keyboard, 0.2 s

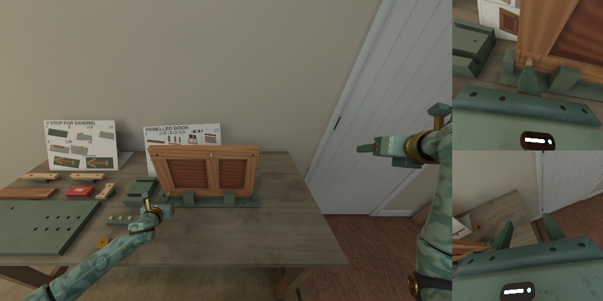R 442 264 362, 16 62 77, 98 0 -21, 62. L -265 577 424, 0 43 90, 100 0 0, 0. Base. Head 0 36. Camera 645, 0 59 81, 100 0 0

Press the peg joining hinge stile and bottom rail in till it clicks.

L> w10
